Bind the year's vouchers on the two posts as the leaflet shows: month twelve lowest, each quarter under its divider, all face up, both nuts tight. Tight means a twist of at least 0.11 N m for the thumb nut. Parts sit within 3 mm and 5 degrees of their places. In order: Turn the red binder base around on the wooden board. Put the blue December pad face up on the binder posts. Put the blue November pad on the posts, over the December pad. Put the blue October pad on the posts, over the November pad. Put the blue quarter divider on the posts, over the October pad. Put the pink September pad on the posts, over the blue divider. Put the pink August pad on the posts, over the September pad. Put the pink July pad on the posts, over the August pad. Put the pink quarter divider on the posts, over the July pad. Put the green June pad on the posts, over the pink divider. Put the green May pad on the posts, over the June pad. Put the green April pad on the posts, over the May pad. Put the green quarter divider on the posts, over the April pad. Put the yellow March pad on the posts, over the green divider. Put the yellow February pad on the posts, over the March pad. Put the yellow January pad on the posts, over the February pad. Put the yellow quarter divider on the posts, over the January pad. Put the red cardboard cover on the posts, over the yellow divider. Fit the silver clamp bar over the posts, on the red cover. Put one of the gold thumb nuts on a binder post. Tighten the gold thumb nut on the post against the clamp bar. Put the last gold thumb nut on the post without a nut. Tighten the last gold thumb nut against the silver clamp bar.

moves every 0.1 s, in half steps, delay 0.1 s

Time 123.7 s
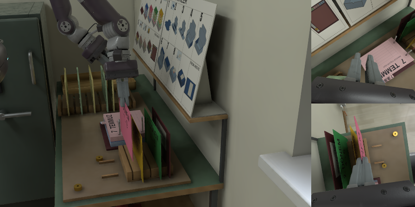C522 R477601506511593464403502476001e419500515 L465601578573568495460537416016e396497584

R486404529492492500500
R488426516482482495500
R490452498472472493500
R491476481461462492500
R494492470454456488500
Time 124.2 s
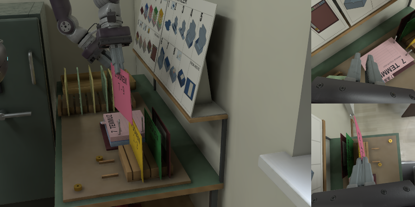C522 R474582510522585452408501460001e409491519 L465600578573568495460537416016e396497584

R496500466451452488500
R496504463451450488500
R498508464451450488500
R497512467451450488500
R497514473451450488500e522538510
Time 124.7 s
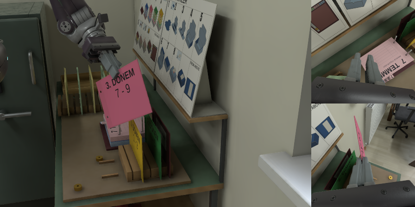C522 R473583500556554437434483427001e408495521 L465600578573568495460536416016e396497584

R497514481451450488500e531546507
R495516491451448488500e538560503
R494518500451448488500
R492518510453450486500
R490520519453450486500
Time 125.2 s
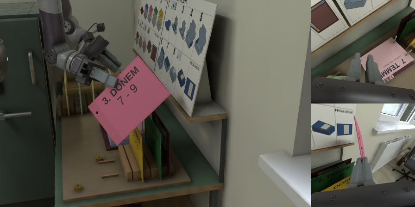C522 R473588497589516458471448420001e417511521 L465600578573568495460536416016e396497584

R489522529451450488500
R485522537451450488500
R482522546453448486500
R480524553453448486500e512568438 Le501500499
R478526560453450486500e490554439 Le504500499
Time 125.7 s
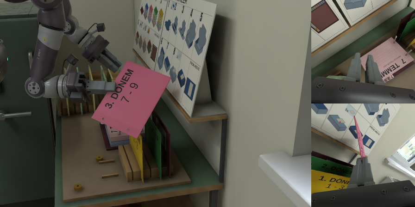C522 R470595508600495501496417444001e425531511 L465600578573568495460536416016e396497584

R475526568453450486500e480540445 Le504500499
R473530578453448486500e475530455 Le504500499
R473534586451448488500e480524469 Le504500502
R471540593451450488500e492520491 Le503500500
R469546598455454489500
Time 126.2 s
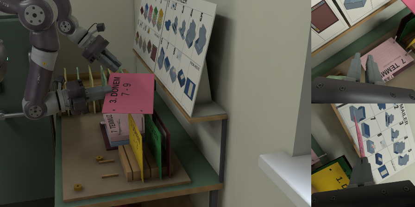C522 R464603527590493543502402482001e421540503 L465600578573568495460537416016e397497584

R471548593462460491500
R473548584469468493500
R477546570480480496500
R481544557490490498500
R486544547497498500500
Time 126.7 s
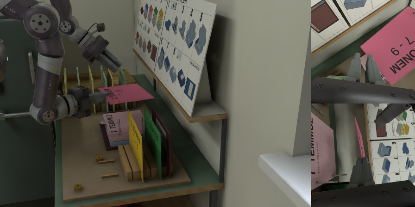C522 R458616550574503567496400508001e420548513 L465601578573568495460537416016e397496584

R491546538504506502500
R493544528511512503500
R495540521512514505500
R497530511511512503500
R496518504507508502500
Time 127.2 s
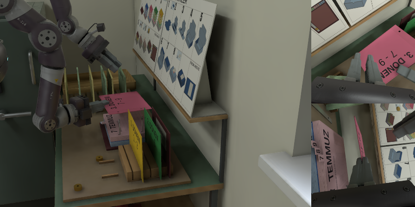C522 R457628559579499561499400500001e416561526 L465600578573568495460537416016e397496584

hold
R497502500501502501500
hold
hold
hold
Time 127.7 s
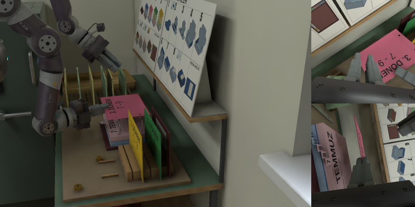C522 R456630559581499559500400498001e415563528 L465601578573568495460536416016e397496584

hold
R501500501
R504502504
R507504507499502499500
R505506506
R501508504
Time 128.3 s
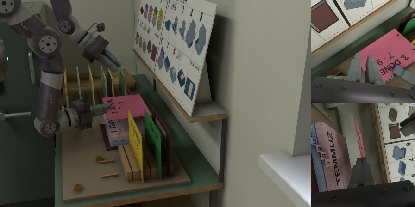C522 R458631560581499559499400499001e415564529 L465601578573568495460536416016e397496584

R499508501
R497508500
R497506500
hold
hold
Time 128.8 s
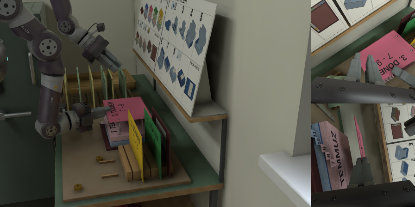C522 R458633561581499559499400499001e414566529 L465601578573568495460537416016e397496584

hold
R499502499
R499508499
R500512500
R499514501501500501500
R497516500503500506500
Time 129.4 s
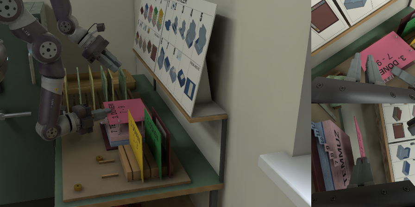C522 R458636561581499559500400499001e414568529 L465601578573568495460536416016e397496584

R499516499502500509500
R500516500502500511500
R500516500502500511500
R499512499502500509500
R499508499
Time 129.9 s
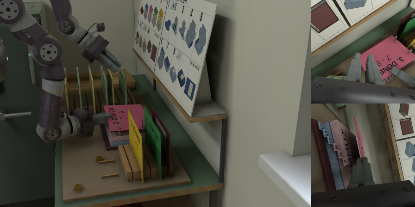C522 R458641561581505559509401496001e415570528 L465601578573568495460536416016e397496584

R497502500500500503500
hold
hold
hold
R500498500500500500515 L495500507497492500500
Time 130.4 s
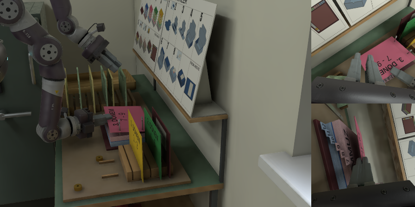C522 R458641561581506559510401496001e415569528 L465600578573568495460537416016e397496584

L495500515494482500500
L490500528492466500500
R496498501 L485502540487450501500
R491498508 L482504551483438502500
R485498516 L479506557480430502500
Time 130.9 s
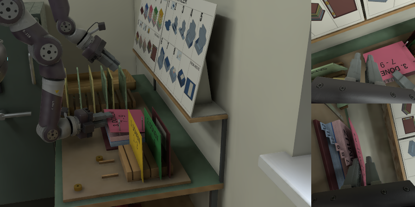C522 R458641561581506559510401496016e414569529 L462601587571569514493526404016e397496583

R477498529 L477508558480426502500
R471498537 L476508560480424502500
R471498537 L474506558480424502500
R474496531 L473508557480426502500
R478490520 L472508555480426502500
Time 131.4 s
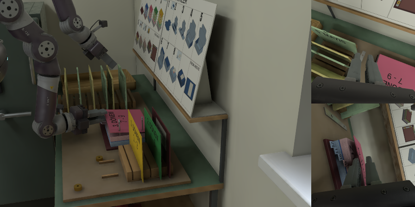C522 R451641571581506559511401496016e407569539 L456604605546577544563506423016e398497583

R480480510 L472510552479426503500
R483464502 L473510551479426503500
R490450492501504501500 L472514550479426503500
R510442478508512509500 L471516548480426502500
R530442462515520519500 L472518547480428502500
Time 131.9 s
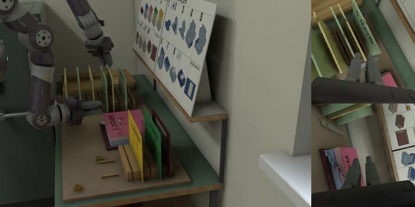C522 R450629568584509554516402492016e405558542 L448608619511588547598498482016e402500590

R550448445521532529500 L475520541481434503500
R562458428526542538500 L480520534484444503500
R562466417529548544500 L485514522490460501500
R554468411532552547500 L489508512494476500500
R544470409532552547500 L494502505497490500500
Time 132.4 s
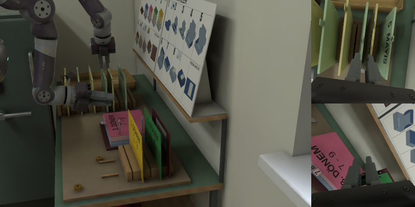C522 R464620550591530527539417460016e410534534 L445612626492592537598500520016e405505599

R540470407532552547500 L496500501
R539470409531552550500
R534472413530550548500 L499498499500500500500
R531474421528546542500
R525476432524540538500
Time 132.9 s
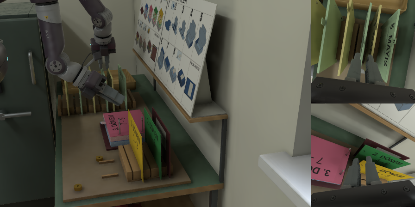C522 R475612525575566501540456419016e411510519 L445613626492593537598500521016e406505599

R517480453517528528500
R509488471510518518500
R504492486
hold
R499498499
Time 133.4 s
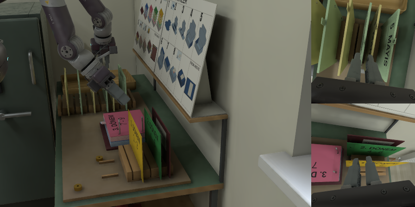C522 R477610520567574498535466412016e411504513 L445613626492593537598500521016e406505599

hold
L497500500
L497506503
L495514507
L494524511
L494532514
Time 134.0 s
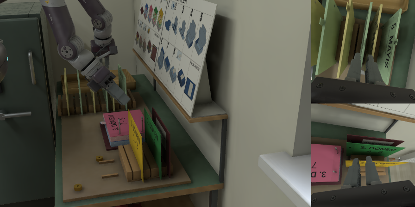C522 R477610520567574498535466412016e411504513 L444616627492593537598500521016e407507600

L494536514
L495536512
L494528511
L497518508
L498508504
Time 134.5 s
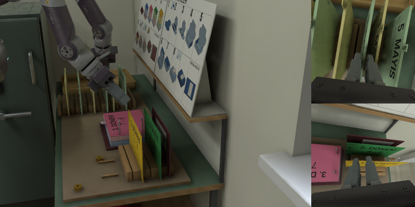C522 R477610520567574498535466413016e411504513 L443625631492593537598500521016e410513603

hold
hold
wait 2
L497498500500498500485
hold
hold
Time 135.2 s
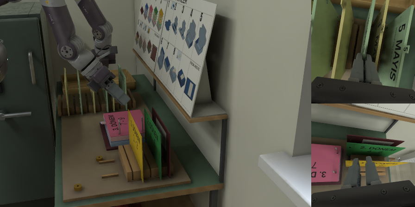C522 R477610520567574498535466413016e411504513 L443625631492593537598500522005e410514603

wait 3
L497494500
L499486499
L499470499
L499454496
L501432489
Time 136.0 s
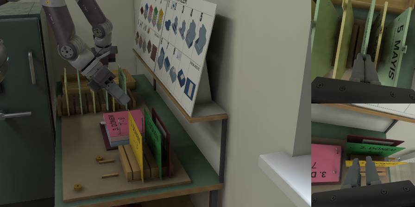C522 R477610520567574498535466413016e411504513 L443621631492593537598500522006e408509603

L503416479
L504402469500500500500
L508392464
L505392461504504502500
L502398460510510502500
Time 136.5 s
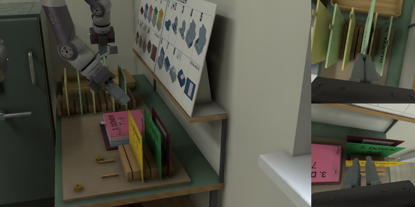C522 R477610520567574498535466413016e411504513 L445593622492592538598500521006e397494596

L498412462520520504500
L493428463529530509500
L490444466539538511500
L490458468546546509500
L493470468549550512500
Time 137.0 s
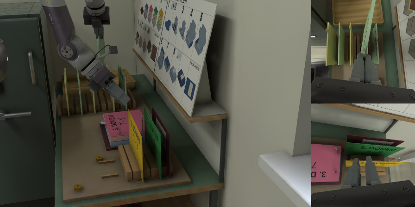C522 R477610520567574498535466413016e411504513 L444576614500579561600503495006e389487583

L494478470549548512500
L497484470548548511500
L499490469548550511500
L500498467549548512500
L503504468549548512500
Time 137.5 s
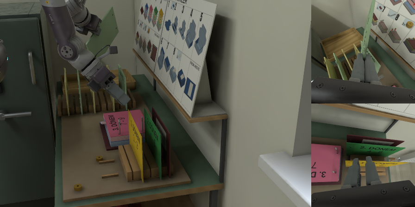C522 R477610520567574498535466412016e411504513 L444572605530545584586526456006e389491570

L506512465548550511500
L508518464548550511500
L509526462549548512500
L511532461550548511500
Re499500499 L513542458549548510500e544582463
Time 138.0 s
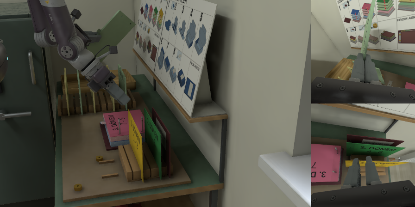C522 R477610520567574498535466412016e411504513 L447578593569508572552563442006e395505558

L514550455548548511500
L514560455549550512500
R496500501 L515570454549550512500
L514582453549548510500
L512592451549548510500
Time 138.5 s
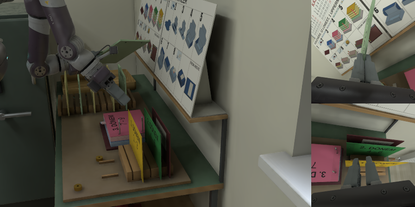C522 R477610520567574498535466412016e411504513 L451593581593493536523588458006e407533555

L511604450548548511500
L510612451545546511500
L508608458539540511500
L506594468532532509500
L504566478521522505500
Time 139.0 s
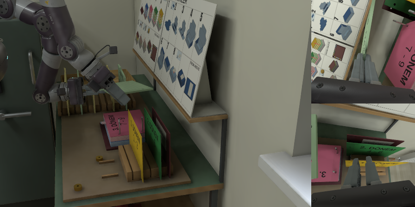C522 R477610520567574498535466412016e411504513 L454622567600496493503600492006e413560567

L502540487513512502500
L501518499507504502500
hold
hold
hold
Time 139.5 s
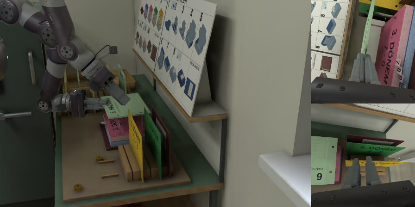C522 R477610520567574498535466412016e411504513 L455630564599500484500600500006e413564569

L500496500500500497500
L500498500
L500500500501502499500
L501502499501504499500
L503504497
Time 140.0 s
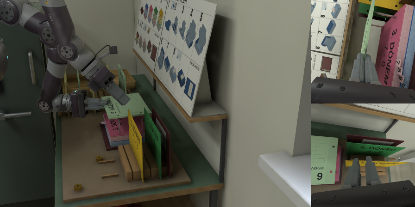C522 R477610520567574498535466412016e411504513 L455631564598499482501600501006e413565570

L503506497
L501508499
L499510499
L497510500
L499506501
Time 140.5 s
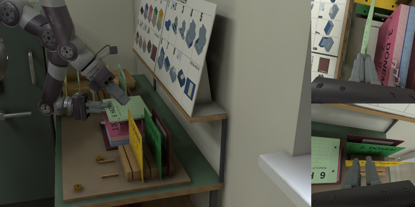C522 R477610520567574498535466412016e411504513 L456634563598499482501600501006e412568570

L499502501
hold
hold
L497502500
L497508500
L497512500504500502500
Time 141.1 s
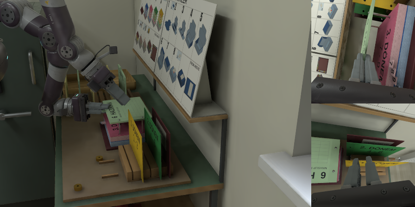C522 R477610520567574498535466412016e411504513 L456635563598499482501600501006e412569570

L499516501507502505500
L499518501508502506500
L497518500510500505500
L497516500508500503500
L497510500506500503500
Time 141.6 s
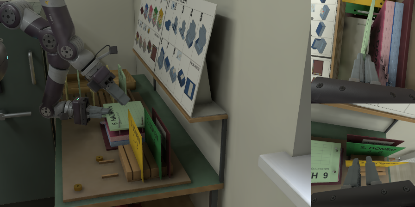C522 R477610520567574498535466412016e411504513 L456640563598505482497600508006e412571570

hold
hold
L499498501
hold
L499498501500500500515
L499498501500500500510
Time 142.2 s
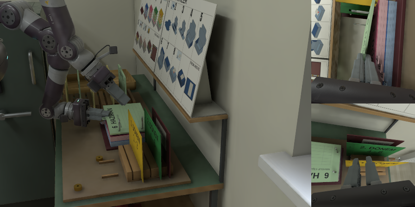C522 R477610520567574498535466412016e411504513 L456641563598507482495599510010e412571570

hold
hold
L496496501
L490496509
L482498522
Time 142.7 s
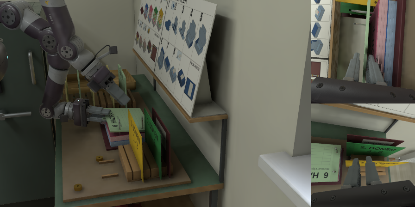C522 R477610520567574498535466412016e411504513 L456641564598507482495599510016e412571571

L473500533
L468498539
L470496538
L474494531
L479488522497496497500
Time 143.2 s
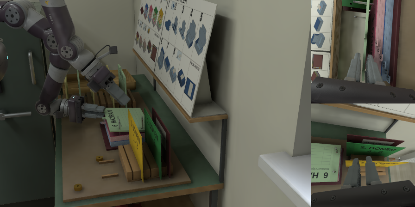C522 R477610520567574498535466412016e411504513 L449641573598507482495599510016e413572581

L485478516493492495500
L500464521483482493500
L515454532472470493500
L526448544461458489500
L533442554453448486500
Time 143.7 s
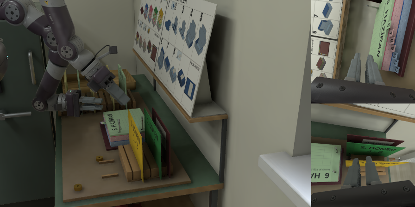C522 R477610520567574498535466413016e411504513 L449633580600501498499600493016e413566576

L531442558447442483500
L527444559446440484500
L520446558446440484500
Re499500499 L515448556446438484500e476416476
L511454554446438484500
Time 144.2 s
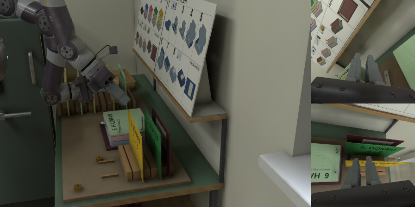C522 R477610520567574498535466412016e411504513 L457618596587500549526584453016e410548565

L507460553444440486500
L506464551444440486500
L504468550446440484500
L504476550446442484500
L503480548444442486500
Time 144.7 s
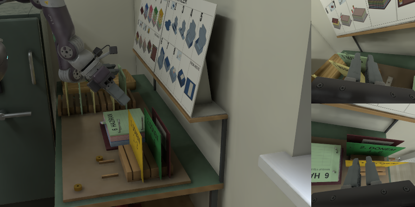C522 R477610520567574498535466412016e411504513 L459609610551524582566549444016e409527570

L502486547444442486500
L503490545444442486500
L505498547446442484500
L506504546446444484500
L506510543446444484500
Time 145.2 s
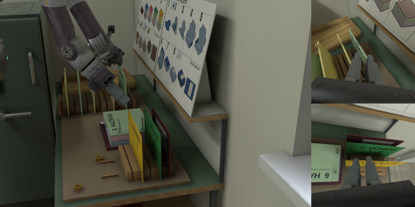C522 R477610520567574498535466412016e410504513 L461607623512563577595515473016e410516585

L505512541447444486500
L507516537451450488500
L507516532457458488500
L503512521471470491500
L499506511482482495500
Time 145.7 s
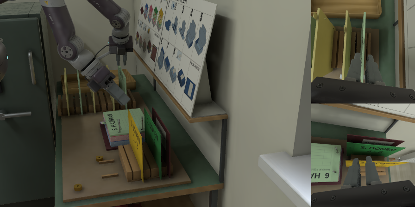C522 R477610520567574498535466413016e410504513 L463611633493590542599500516016e412518602

L498502504492492497500
hold
hold
hold
hold
L497508503
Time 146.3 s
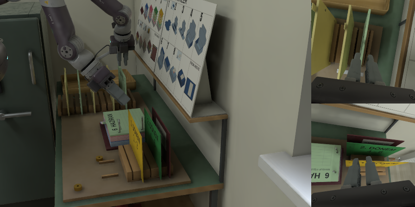C522 R477610520567574498535466413016e410504513 L463612634492593537598500521016e412518603

L495518507
L495528510
L492534512
L494538514
L494536514500500500500
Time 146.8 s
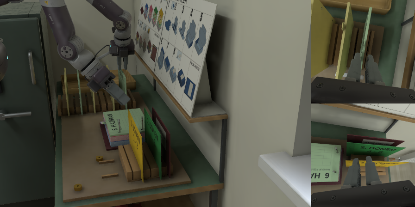C522 R477610520567574498535466413016e410504513 L463620637492593537598500521016e413524606

L495528512
L497520508
L497508503
hold
L497498500
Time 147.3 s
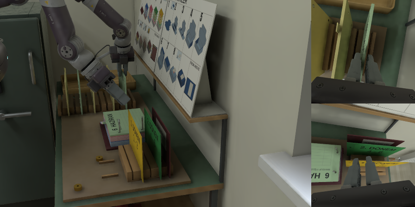C522 R477610520567574498535466413016e410504513 L462625639492593537598500521016e414527607

hold
L497498500500500500485
hold
hold
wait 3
L499492499
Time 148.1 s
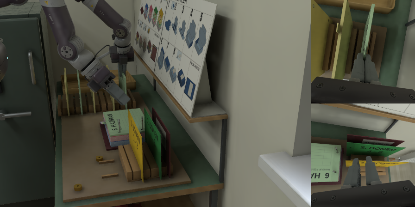C522 R477610520567574498535466413016e410504513 L462625639492593537598500521006e414527607

L499486499
L499472499
L499454496
L501432489
L502416482
